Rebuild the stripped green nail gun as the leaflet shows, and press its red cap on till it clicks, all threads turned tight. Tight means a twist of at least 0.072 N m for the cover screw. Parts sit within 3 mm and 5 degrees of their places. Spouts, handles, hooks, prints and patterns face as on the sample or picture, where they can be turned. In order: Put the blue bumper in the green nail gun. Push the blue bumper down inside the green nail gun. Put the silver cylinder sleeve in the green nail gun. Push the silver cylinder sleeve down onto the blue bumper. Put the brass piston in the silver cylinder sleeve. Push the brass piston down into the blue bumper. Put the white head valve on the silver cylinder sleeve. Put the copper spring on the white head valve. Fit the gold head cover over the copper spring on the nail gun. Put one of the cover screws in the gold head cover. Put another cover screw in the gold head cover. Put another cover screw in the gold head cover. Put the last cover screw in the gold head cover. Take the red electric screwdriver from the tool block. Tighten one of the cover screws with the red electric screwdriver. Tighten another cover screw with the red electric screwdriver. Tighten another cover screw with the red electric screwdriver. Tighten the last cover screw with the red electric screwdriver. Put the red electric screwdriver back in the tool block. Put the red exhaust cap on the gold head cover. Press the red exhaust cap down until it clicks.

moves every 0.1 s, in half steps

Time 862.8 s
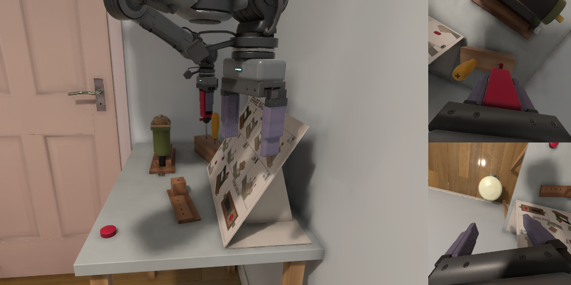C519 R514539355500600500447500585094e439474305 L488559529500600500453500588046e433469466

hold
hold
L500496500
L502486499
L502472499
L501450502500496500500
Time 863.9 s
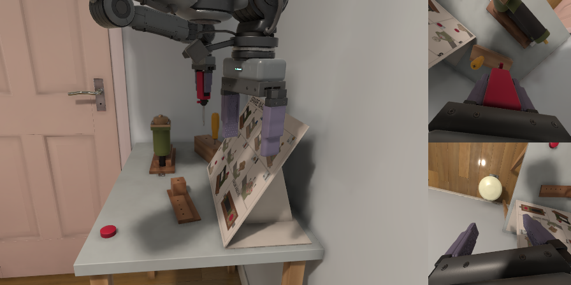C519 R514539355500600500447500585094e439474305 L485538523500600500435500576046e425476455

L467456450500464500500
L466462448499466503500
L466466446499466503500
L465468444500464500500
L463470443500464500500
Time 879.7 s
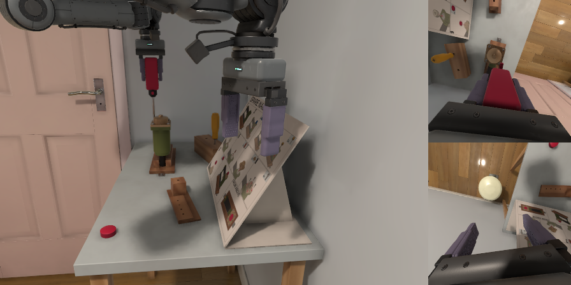C519 R514539356500600500447500585094e439474305 L443527492501600498402500479046e389480423

hold
hold
hold
hold
hold
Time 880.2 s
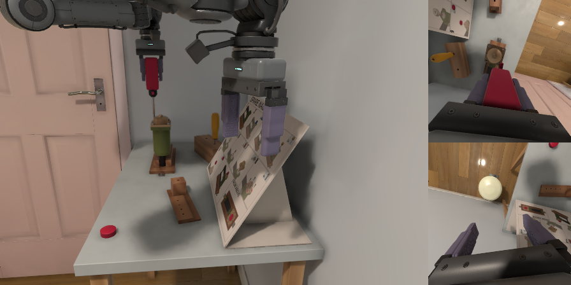C519 R514539356500600500447500585094e439474305 L443527492500600498403500477046e388480423

hold
hold
hold
hold
hold
L499504498500498500500
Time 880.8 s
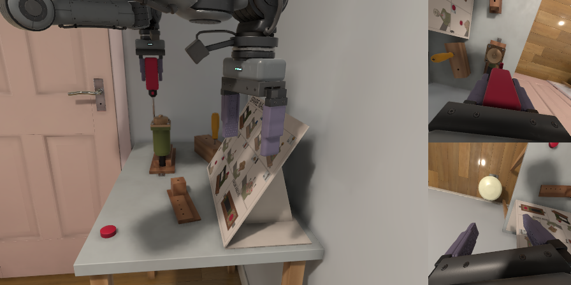C519 R514539356500600500447500585094e439474305 L443527492501600498403500478046e389480423

L499498498500494500500
L501492497
L502484499
L503478501
L507476502
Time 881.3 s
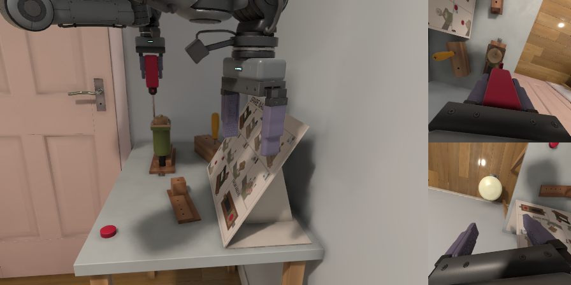C519 R514539355500600500447500585094e439474305 L443525492501600498403500475046e388480424

L527472504
L545472509
L554488510
L549508507
L530518503
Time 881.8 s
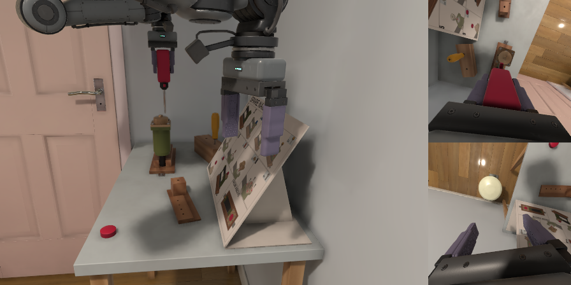C519 R514539355500600500447500585094e439474305 L454521494501600498403500475046e392481433

L511520503
L503516501
L502510499
L500508500
L498508501
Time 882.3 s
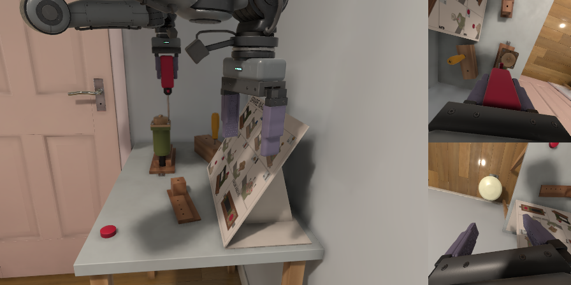C519 R514539355500600500447500585094e439474305 L456526494501600498403500475046e394482431

L498508501
L500510500
hold
L499510498
hold
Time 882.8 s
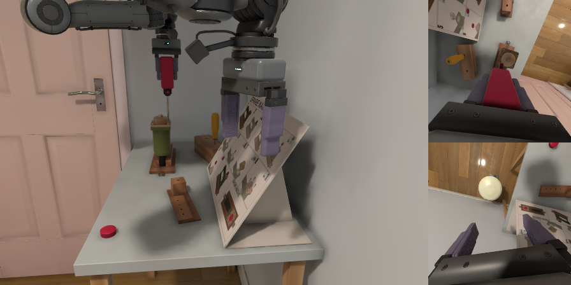C519 R514539356500600500447500585094e439474305 L456526494500600497403500475046e394482432

hold
L499512498
hold
hold
hold
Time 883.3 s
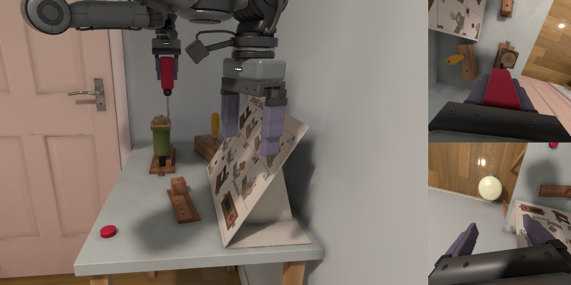C519 R514539356500600500447500585094e439474305 L456526494500600497403500475046e394482432

hold
hold
hold
L499512498
hold
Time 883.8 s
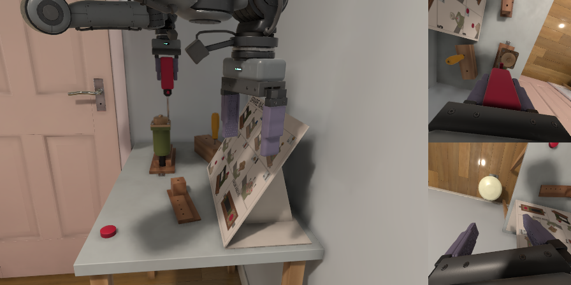C519 R514539356500600500447500585094e439474305 L456527494500600497403500475046e394482432

hold
hold
hold
hold
L499512498
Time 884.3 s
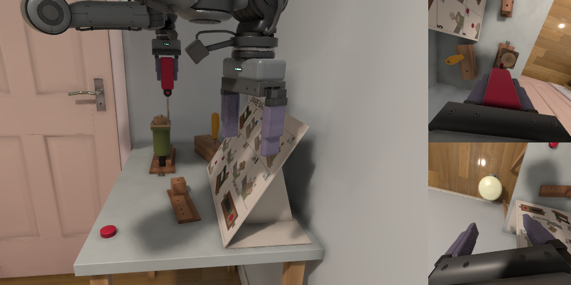C519 R514539356500600500447500585094e439474305 L456527494500600497403500475046e394482431

hold
hold
hold
hold
hold
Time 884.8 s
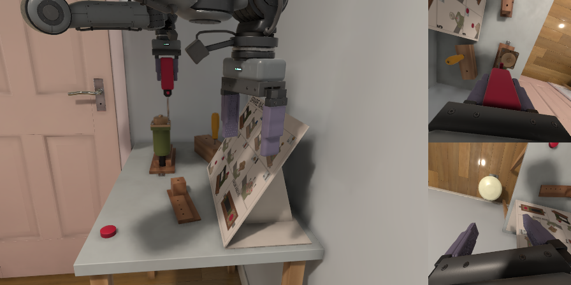C519 R514539356500600500447500585094e439474305 L456527494500600497403500475046e395482431

hold
hold
hold
hold
hold
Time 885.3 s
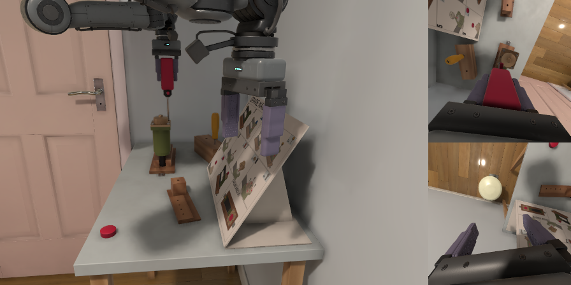C519 R514539356500600500447500585094e439474305 L456527494500600497403500474046e395482431

hold
hold
hold
hold
hold
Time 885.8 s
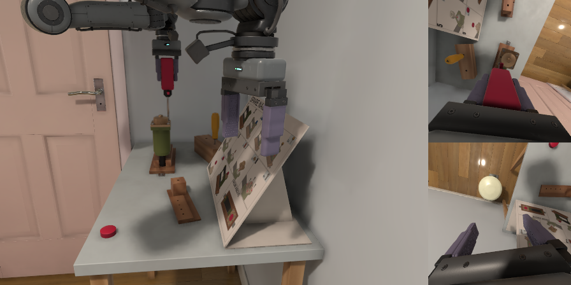C519 R514539356500600500447500585094e439474305 L456527494500600497404500473046e395482432

hold
hold
L499504498502500499500
L499498498502496499500
L500492500500496500500
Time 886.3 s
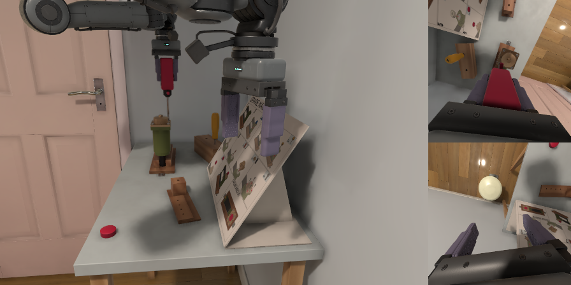C519 R514539355500600500447500585094e439474305 L455527494501600498404500472046e394482431

L501486502
L504482505500510500500
L509488510500522500500
L521500519500528500500
L528510529500532500500
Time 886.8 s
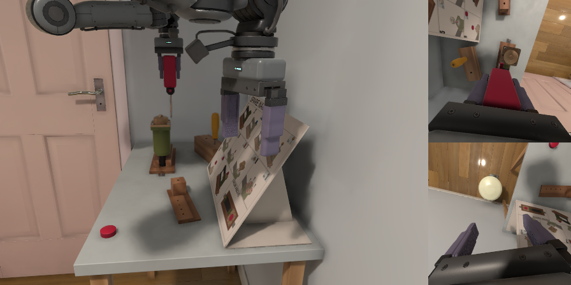C519 R514539355500600500447500585094e439474305 L459526497500600498401500488046e397482433

L532514534500534500500
L534518535500534500500
L534518535500534500500
L533518536502534499500
L533520536502534499500
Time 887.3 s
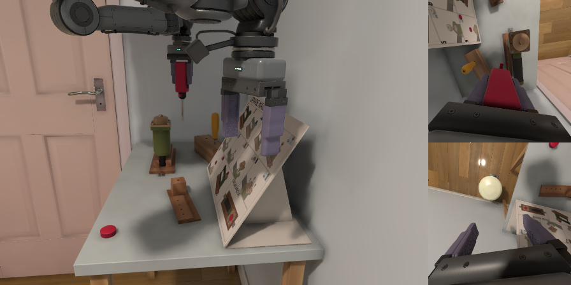C519 R514539355500600500447500585094e439474305 L467531506499600498402500518046e408482440

L533520536500534500500
L533520536499536498500
L532520534501536497500
L531522532502534499500
L532522534500534500500
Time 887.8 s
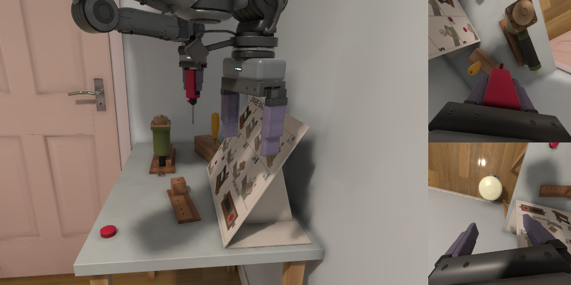C519 R514539355500600500447500585094e439474305 L476537515499600498414500550046e418480447

L533520536500534500500
L532522534502534499500
L529524533502534499500
L529526531500534500500
L529528533500534500500
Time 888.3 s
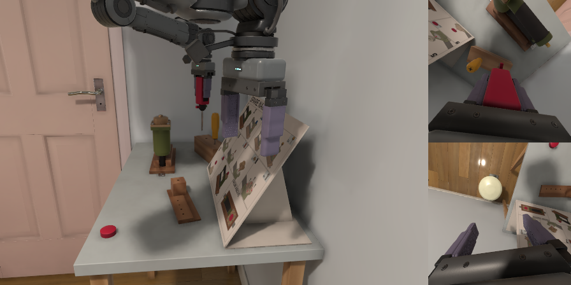C519 R514539355500600500447500585094e439474305 L485545524498600498435500576046e427475458

L528530529500532500500
L517526520502526499500
L507520508501520497500
L501510502
L501500502500502500500
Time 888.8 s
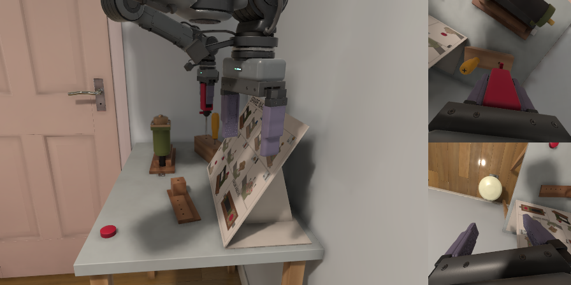C519 R514539355500600500447500585094e439474305 L489552529499600499453500588046e431470465

hold
L500498500
L500500500
L500506500
L500512500
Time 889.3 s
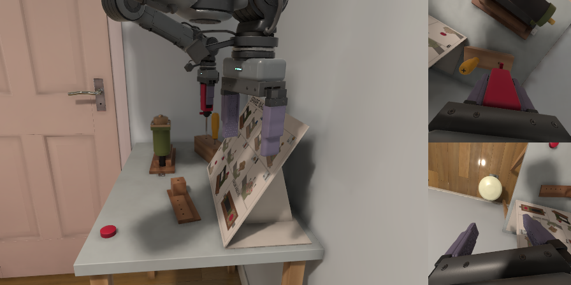C519 R514539355500600500447500585094e439474305 L489553529499600499453500588046e432470465

L499520498
L502524499
L502520499
L500516500
L500508500
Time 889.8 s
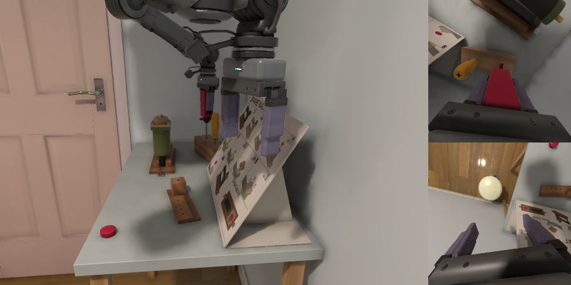C519 R514539355500600500447500585094e439474305 L489559529499600499453500588046e433469467

hold
hold
R500504500 L500502500e500506500
R500518500e500518500 L500516500e500520500
R500534500e500534500 L500532500e500534500
R501544502e500542500 L500542500e503540501
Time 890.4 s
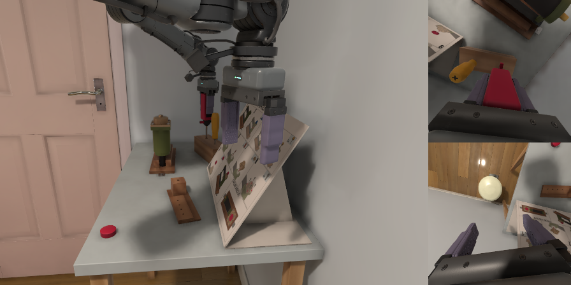C519 R514542355500600500447500585094e439478305 L489562529499600499453500588046e433472467

R501542502e500542500 L500542500e503540501
R500534500e500540500 L500532500e499542498
R500520500e497526499 L500516500e499526498
L500504500
R500500500
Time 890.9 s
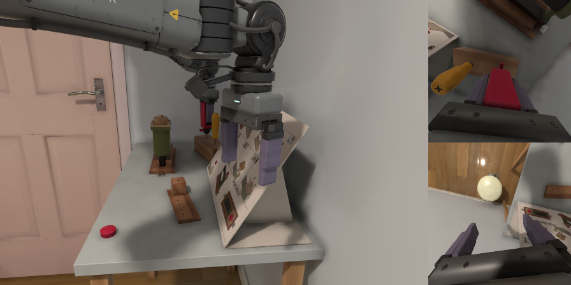C519 R514550356500600500447500585094e439486305 L489570528499600499453500588046e433481467

hold
hold
L500498500498500501518
L500500500
L500500500500500500500
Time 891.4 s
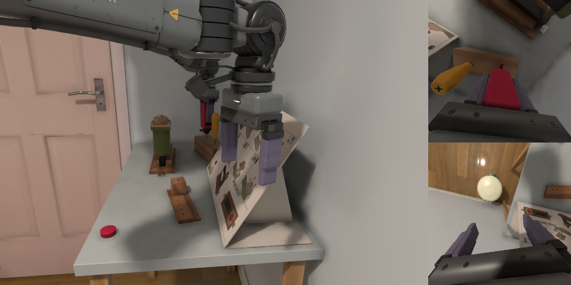C519 R514550356500600500447500585094e439486305 L489570529499600499453500588049e434480467

hold
hold
hold
hold
L500492500
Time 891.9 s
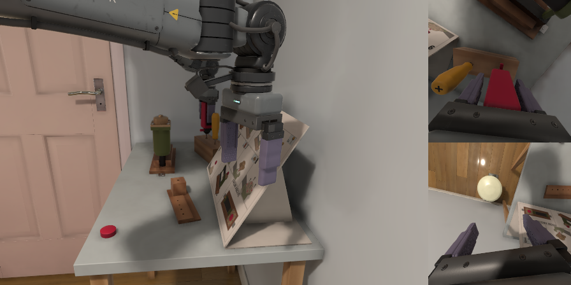C519 R514551355500600500447500585094e439486305 L489570529499600499453500588064e433480467

L500480500
L500458500
L499436498
L500422500
L498422501500500500490
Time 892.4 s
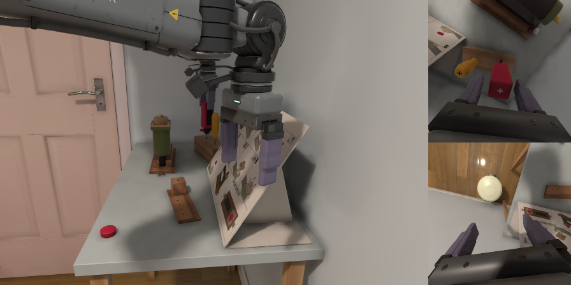C519 R514551355500600500447500585094e439486305 L489556528499600499453500588064e430483463

L495436491500498500500
L490456474499494503500
L482476449498492501500
L474494424500492500500
L466508406500492500500
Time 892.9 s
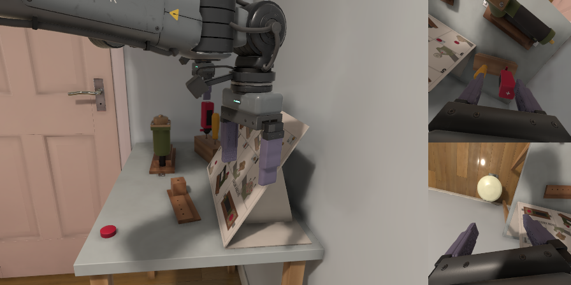C519 R514551356500600500447500585094e439486305 L484546515499600500448500585064e424489452

L464516400500492500500
L464522400500492500500
L464526400498492501500
L464528400498494501500
L464530402500494500500
